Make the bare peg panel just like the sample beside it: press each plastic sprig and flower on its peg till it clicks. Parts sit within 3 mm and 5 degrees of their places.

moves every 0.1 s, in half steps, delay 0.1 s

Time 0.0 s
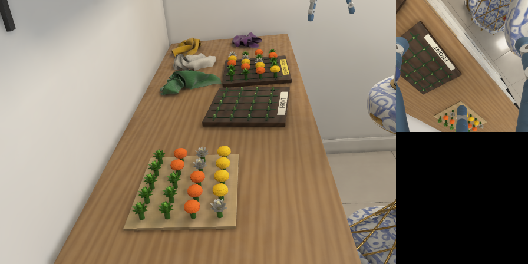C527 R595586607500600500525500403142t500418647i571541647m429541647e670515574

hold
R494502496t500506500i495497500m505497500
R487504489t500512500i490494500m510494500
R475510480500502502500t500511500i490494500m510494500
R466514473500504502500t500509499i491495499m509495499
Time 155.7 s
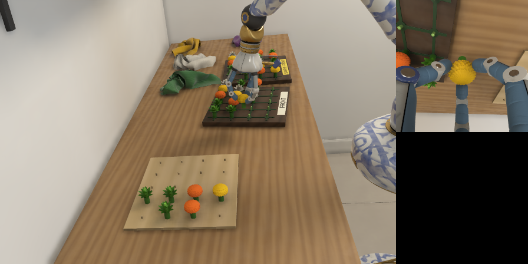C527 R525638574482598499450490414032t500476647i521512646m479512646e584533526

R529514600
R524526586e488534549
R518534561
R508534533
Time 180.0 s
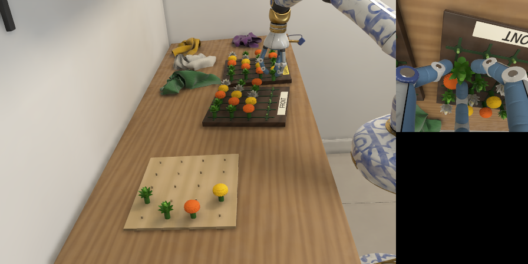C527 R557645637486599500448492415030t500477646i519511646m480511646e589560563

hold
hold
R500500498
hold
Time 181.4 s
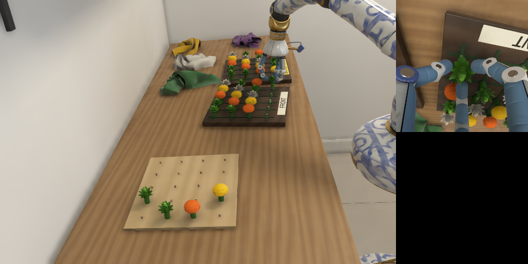C527 R556651637486599500448493415030t500477646i519511646m480511646e589562564

R502530500
R502526500
hold
R500508498
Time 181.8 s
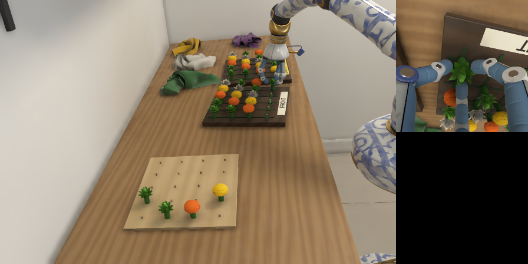C527 R556653637485599501448493415030t500477645i519512645m480512645e589563564

R500492498
R500490498
hold
hold
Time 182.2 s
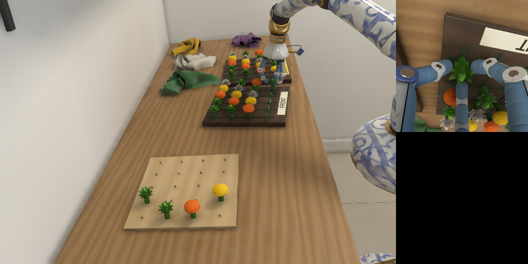C527 R556653637486599500448493415030t500477646i519511646m480511646e589563564

hold
R500492500498500500500t500510497i488493495m512493495
Rt500501500i499500500m501500500
Rt500499500i501500500m499500500
Rt500499499i501501499m499501499
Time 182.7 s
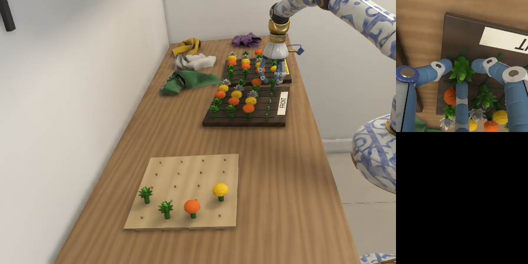C527 R556652637486599500448492415033t500475647i521512647m478512647e589563564

Rt500498499i501501499m499501499
Rt500498500i502501500m498501500
Rt500498500i502501500
Rt500498500i502501500m498501500
R500492498t500498500i502501500m498501500
R500476496
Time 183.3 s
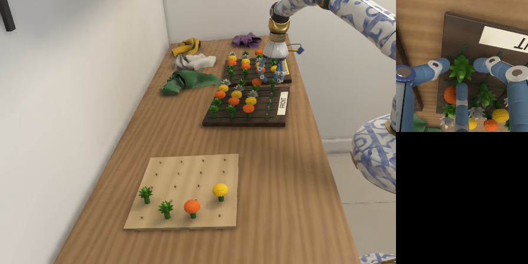C527 R556652637486599499448492415039t500472646i523514646m476513646e589562564

R492464477i502501501
R478462448m499501501
R466468419
R461480403e477436428
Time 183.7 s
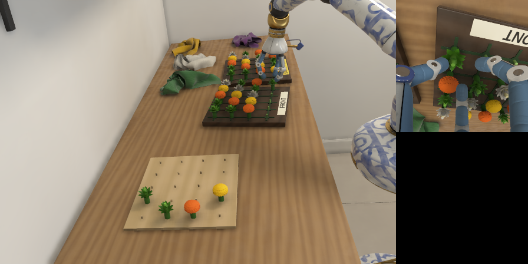C527 R552644627486599500448492415042t500471646i525515647m475515647e587552556

R458490395
R456494392500498500500
R456494392
R456494392498498500500
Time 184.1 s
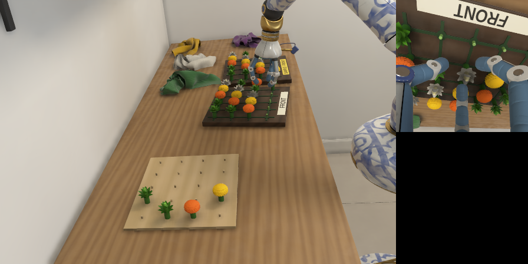C527 R543642605485599501448493415043t500471646i525515647m474515647e584541541

R456496392
R456496392498498500500
R456496392e493476437
R456496392498496500500
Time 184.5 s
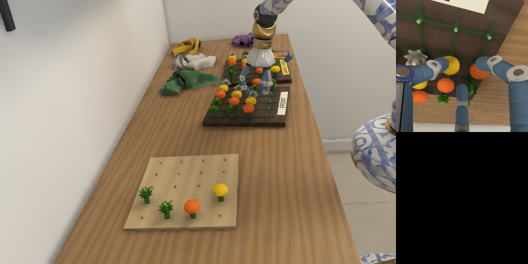C527 R533642582485599500449492414042t500471646i525515647m474515647e583534528

R456498392
R458498395
R458500393500498502500
R456500392
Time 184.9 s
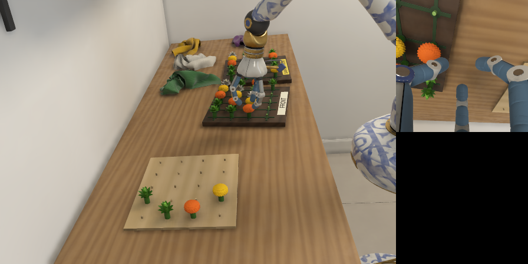C527 R525641562485599500451492413042t500471646i525515647m474515647e583531516

R456498392500496500500
R456500394498496500500e490500447
R456502392
R456502392500498502500
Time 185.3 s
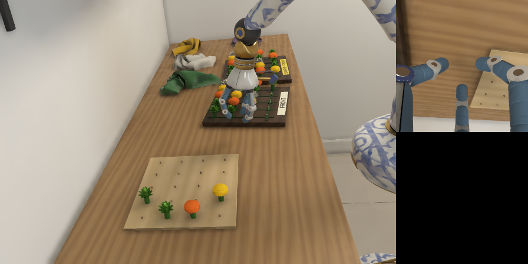C527 R515641540484599499453492412042t500471646i525515647m474515647e581530505

R456500392500498502500
R458502393
R458504393498498500500
R456502394
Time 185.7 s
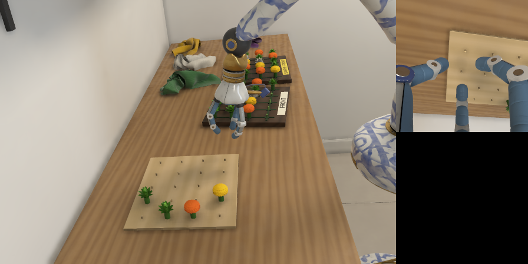C527 R506642517484599499453492412042t500471646i525515647m474515647e578532495

R458504395500498502500
R458504393500498502500e482522445
R458504393500498502500e482526445
R456504392e480530448
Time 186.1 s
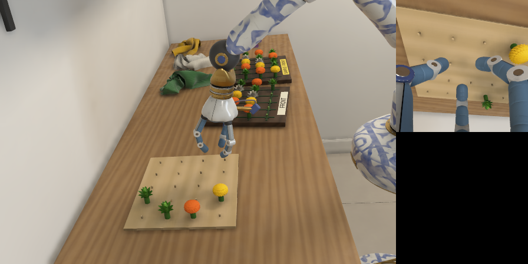C527 R497643494484599499455491411042t500471646i525515647m474515647e574537484

R456504394500498502500e480536450
R458506395e480540450
R459508399498498502500e479542454
R463512409
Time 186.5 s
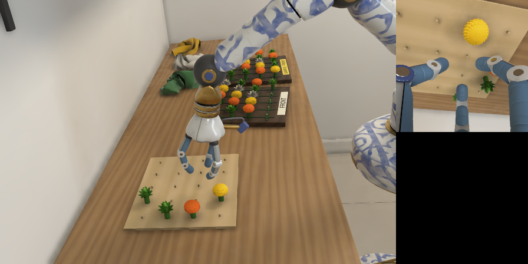C527 R487644472483599499456492411042t500471646i525515647m474515647e570546474

R471518430
R481522455
R492516477
R497508492
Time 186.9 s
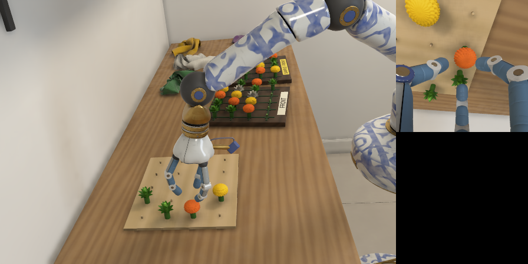C527 R482648459483599499456491411042t500471646i525515647m474515647e566553469

hold
hold
hold
R502508502
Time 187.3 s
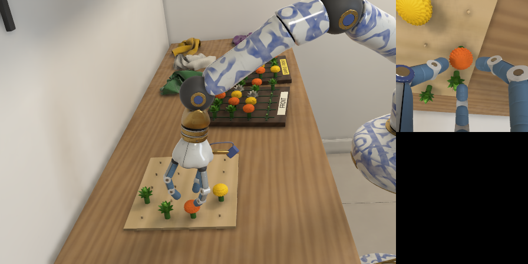C527 R481648458482598498456490411042t500471646i525515647m474515647e566553469

R502518504
R502528502
R500530502
R500524502
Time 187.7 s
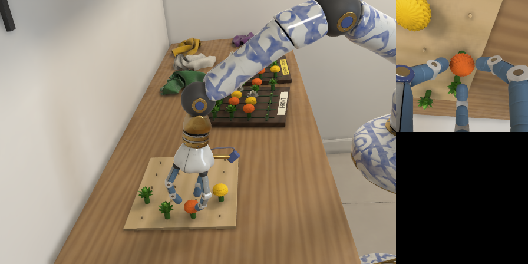C527 R482654459482598498456491411042t500471646i525515647m474515647e565555469

R500516500
hold
R500502500
R500500502t500502501i497498500m503498500
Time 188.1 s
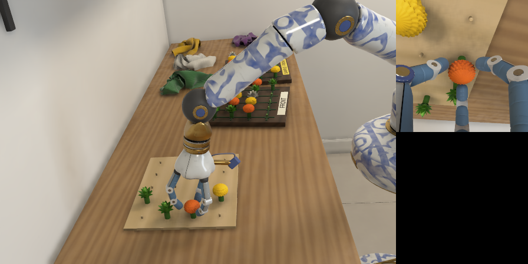C527 R482656459482598498456490411042t500471646i525515647m474515647e564556468

Rt500504501i495497500m505497500
hold
Rt500506500i495497500m505497500
Rt500502499i499499499m501499499
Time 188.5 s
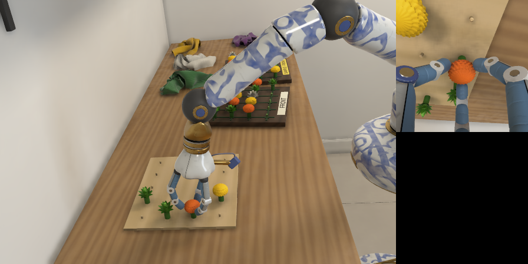C527 R482656459482598498456490411034t500475647i522512647m478513648e564556469

Rt500504498i494497497m506497497
Rt500507496i490494495m510494495
Rt500510497i488493495m512493495
R500498500t500509497
R500490500
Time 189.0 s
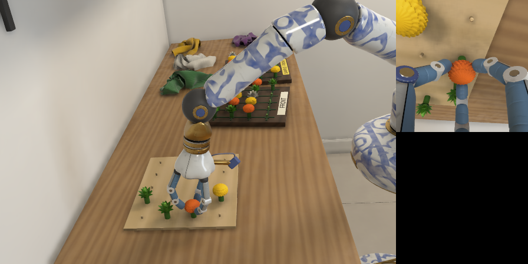C527 R482656459482598498456490411032t500476646i521512646m479512646e564556469

R500478500
R502466500
R504458506
R510450527
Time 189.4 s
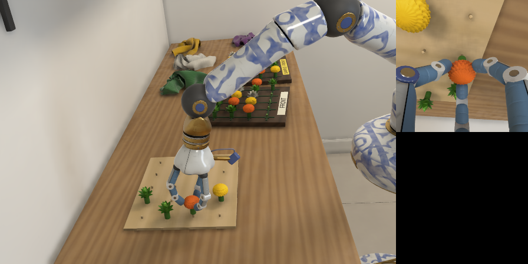C527 R482650459482598498456490411032t500476647i521512646m479512646e566552469

R520446552
R532456577
R539472591e529452536
R541486599
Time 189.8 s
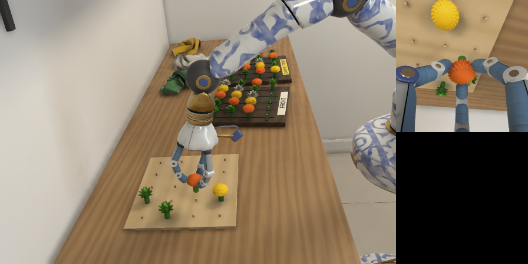C527 R488641474482598498456490411032t500476647i521512646m479512646e572542477

R543492599502502498500
R543492603
R543492601500502500500
R543494601500502500500
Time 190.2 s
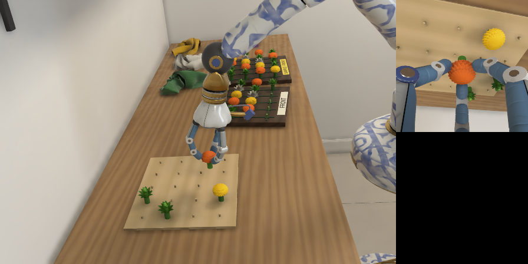C527 R497639495482598498455490411032t500476647i521512646m479512646e577534487

R543494601
R543494601500502498500
R543496601
R543496601500502498500
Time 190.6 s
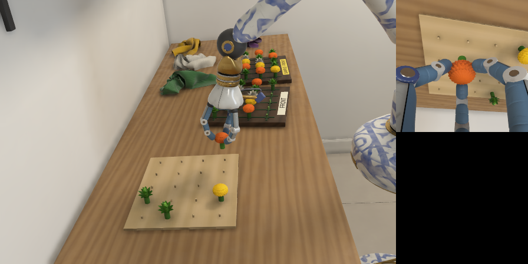C527 R507638516482598498454490412032t500476647i521512646m479512646e582530497

R543496601502504500500e513490535
R543496601e511492535
R543496601e509496539
R543496601500502498500
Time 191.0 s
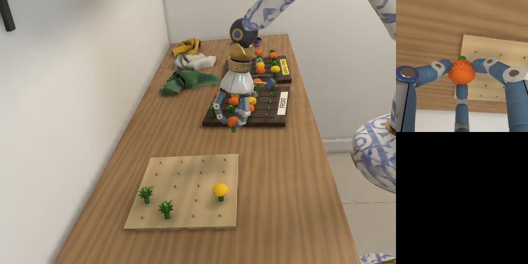C527 R515637535481598499453490412032t500476647i521512646m479512646e585528505

R543498601
R543500601500504500500
R543500601
R545500602502502500500
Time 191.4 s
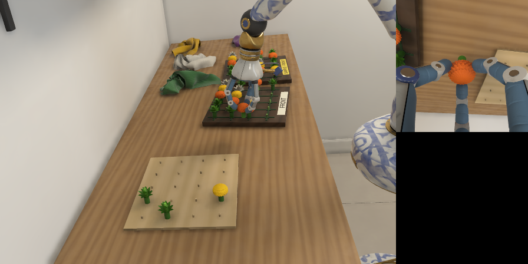C527 R524637556482598499451490413032t500476647i521512646m479512646e586528515

R543500601502502500500
R543500601
R543502601500502500500
R545502602500502500500e496522550
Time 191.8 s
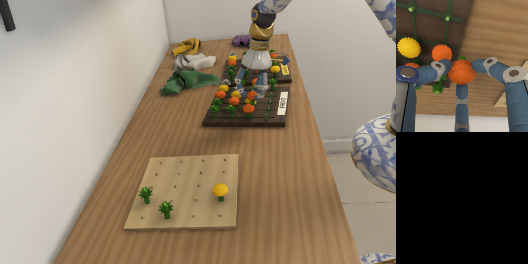C527 R533637578482598499450490414032t500476647i521512646m479512646e587531526

R543502601
R543502601502502500500
R545502602
R545506600502502500500
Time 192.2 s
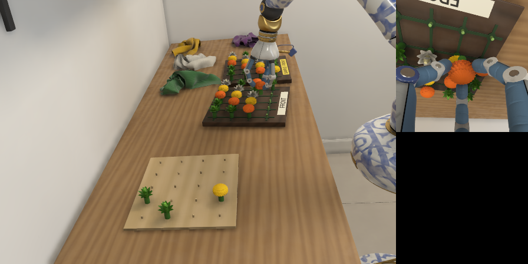C527 R542638599482598499449490414032t500476647i521512646m479512646e587537538

R541510597
R536522587
R531532570
R519534543m512495495
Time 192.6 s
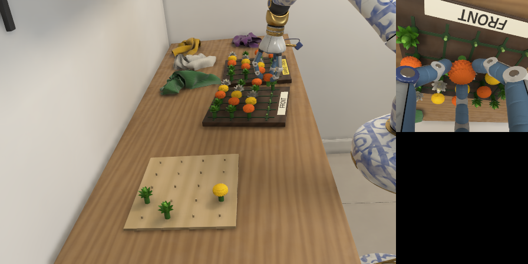C527 R551641619482598499449490415032t500476647i521512646m479512646e588546551

R507528519
R502516504
R502506502500502500500
R500500500
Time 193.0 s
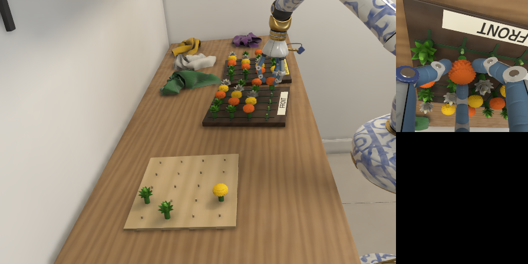C527 R553646623482598500449490415032t500476647i521512646m479513646e588549554

hold
hold
hold
R500508498
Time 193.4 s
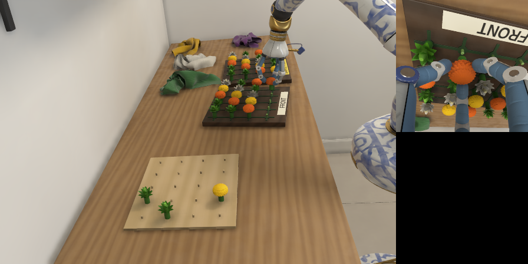C527 R552646623482598500448490415032t500476647i521512646m479513646e588549554

R502514498
R502516498e492506499
R500516498
R498514498
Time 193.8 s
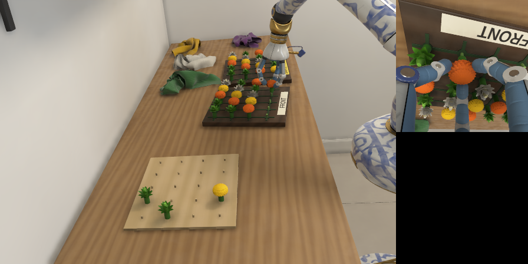C527 R553649622482598500448490415032t500476647i521512646m479513646e587550554

R500514500
hold
hold
hold
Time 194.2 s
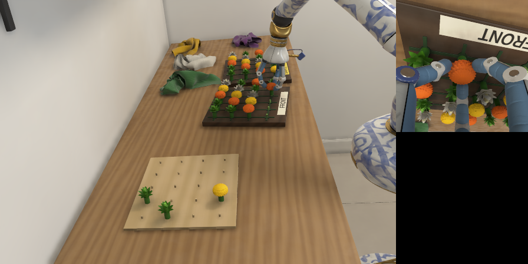C527 R553651622482598500448490415032t500476647i521512646m479513646e587551554

Rt500509496i488494495m511494495
hold
R500508500t500514494i482491491m517490492
R500524500t500519491i476487487m523486487
R500528500i476486486m524486486
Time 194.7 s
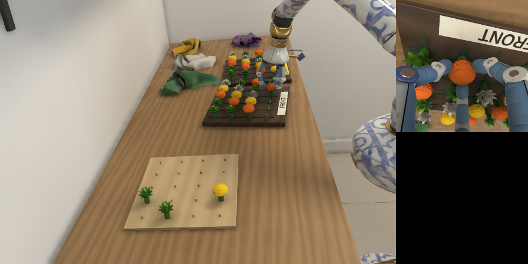C527 R553653623482598500448490415031t500477646i520513646m479512646e586552555

R500524498
R500514498500500500500
R500498498
R500490498
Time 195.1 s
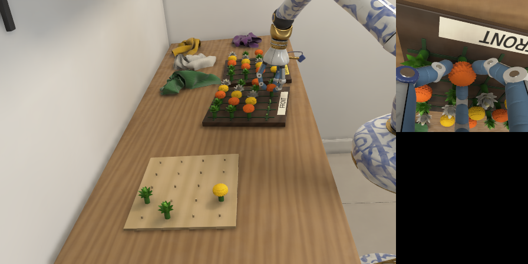C527 R553653622481598500449490415031t500477646i520512646m479512646e587551555

R500492500
R500492500
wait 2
Rt500510496i487493494m513493494
Rt500501500i499500500m500500501
Rt500499500i501500500m499500500
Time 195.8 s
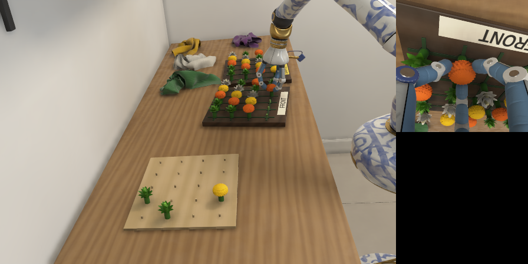C527 R553652622481598500448490415034t500475647i521513647m478512647e587551555

Rt500499500i501501500m499501500
Rt500498499i501501499m498501499
Rt500498499i501501499
hold
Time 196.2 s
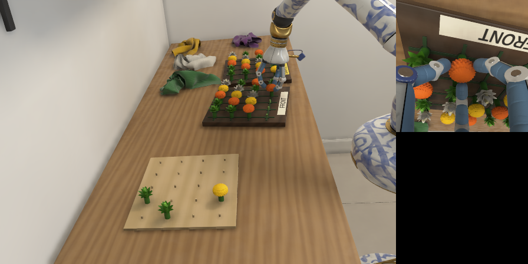C527 R553652622481598500448490415038t500473646i523514646m477513646e587551554

Rt500499500i501501500
R500492498t500499500i502501500m499501500
R498476496t500498501i502501501
R487464481m499501501
R469462456
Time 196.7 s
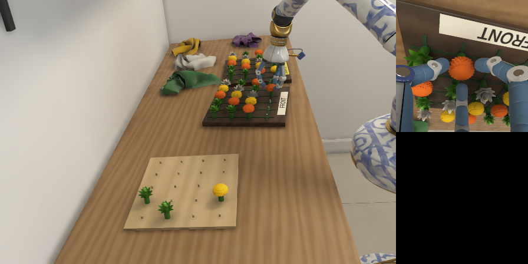C527 R552649622481598500448490415041t500472646i524515646m476514646e587548552

R453470430i501500500
R442480416500500502500
R436488409498498504500e482472443
R437494407
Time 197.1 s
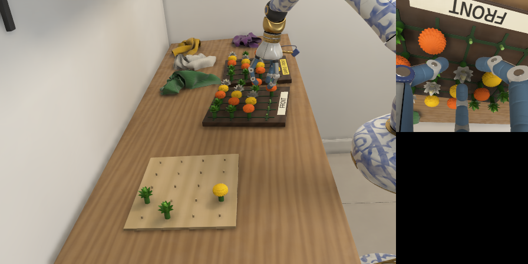C527 R542643607480598501449490415043t500471647i525515647m475515647e584541541

R437496407500498502500
R437496407500498504500
R437496407
R437496407498498504500
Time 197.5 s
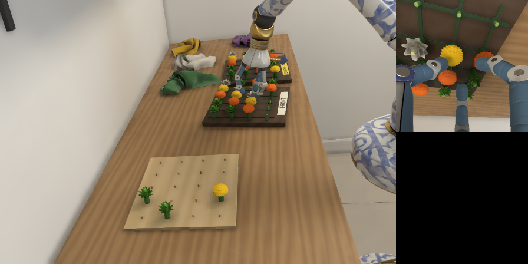C527 R528642587478598500450489414043t500471647i526515646m475515647e582537530

R437496407500498506500
R437496407500498506500
R437498407500496504500e481496453
R437500407500496504500e481500453
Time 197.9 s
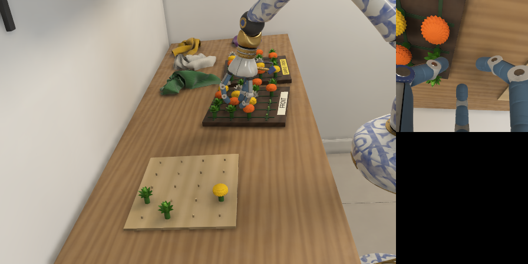C527 R515641568475597500451487414043t500471647i526515646m475515647e579535520

R437500405500498506500e483502455
R437498407500498506500e483504457
R437498407500498506500e481506459
R437502407500498506500e481510459
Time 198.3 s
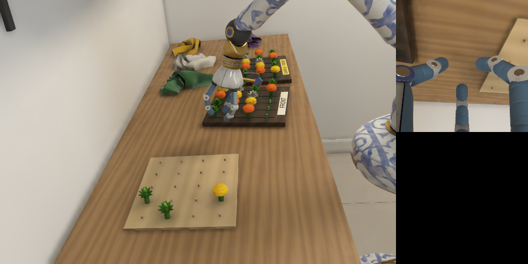C527 R501641548471596499454486413043t500471647i526515646m475515647e575536511

R437502407500498506500e479514458
R437502407500498506500e477516456
R437502407500496506500e477520456
R439502407500496506500e477522456
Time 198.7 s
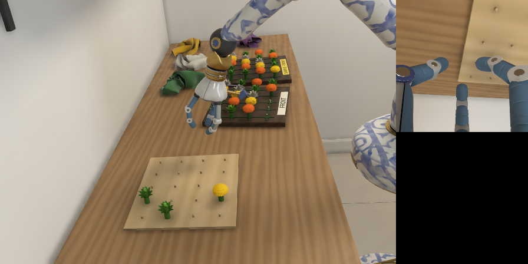C527 R487642529468595499455484412043t500471647i526515646m475515647e570539501

R439504407500498506500e475528454
R437504407
R437504407500498504500
R437504407500498506500
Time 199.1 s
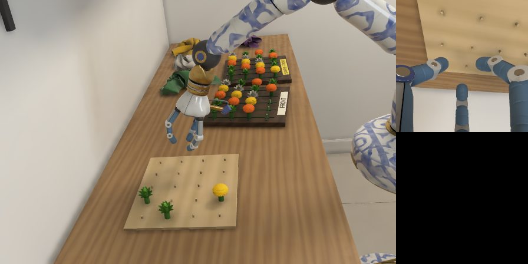C527 R474643509466594498457483411043t500471647i526515646m475515647e564546491

R439506407500498506500
R437506407
R440508413500498504500
R448512422
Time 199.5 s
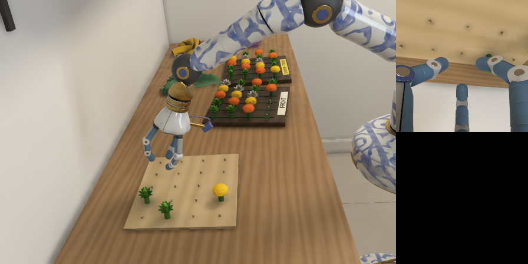C527 R460644489464593498459482411043t500471647i526515646m475515647e558558483

R460518441
R475522464
R485516483
R494506494
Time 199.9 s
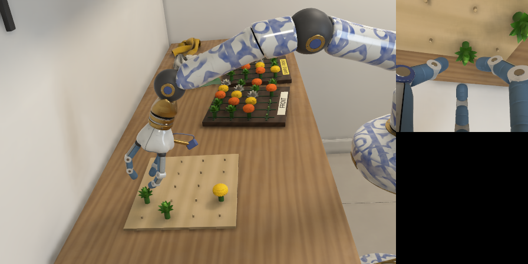C527 R452648479463593498459482411043t500471647i526515646m475515647e554567480

hold
hold
R502510500
R502518498
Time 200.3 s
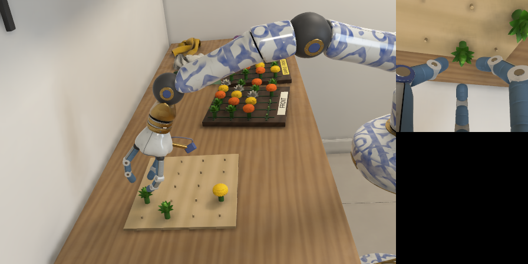C527 R452649478462593498459481411043t500471647i526515646m475515647e554567479

R500526498
R500530500
R500526500
R500516500
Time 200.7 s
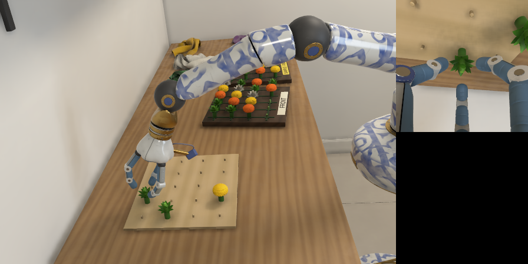C527 R452654478462593497460481411043t500471647i526515646m475515647e553570479

hold
R502502502
Rt500503500i498499500m503498500
Rt500505500i496497500m505497500
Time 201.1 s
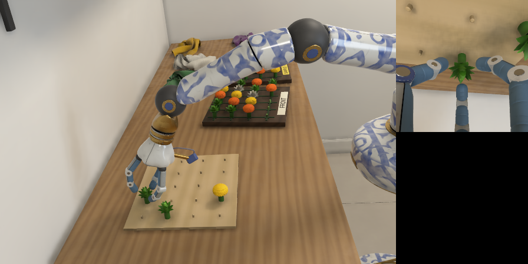C527 R452656478462593497460481411043t500471647i526515646m475514647e553570479

Rt500505500m505497500
Rt500505500i496497500m505497500
Rt500505500i496498500m501499500
Rt500501500i496498500
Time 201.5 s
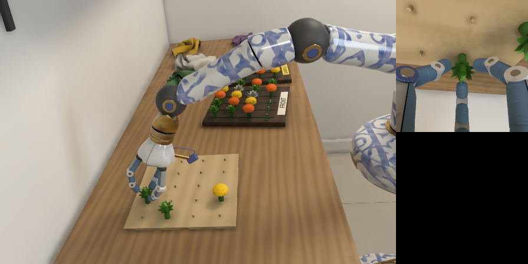C527 R452656478462592497460481411033t500476647i522512647m479512647e553570479

Rt500503498i496498498m506496497
Rt500507497i491494496m513493495
R500498500t500509496i490494495m514493494
R500488500
